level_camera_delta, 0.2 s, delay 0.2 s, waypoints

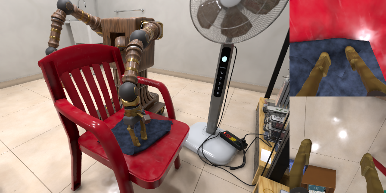R -577 374 1001, 0 100 0, 83 0 -56, 100. L -19 436 514, 21 97 -15, -59 1 -81, 32. Camera 826, 0 42 91, 100 0 0

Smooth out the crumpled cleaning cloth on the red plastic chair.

R500499500500500500500 L502512498499500500500
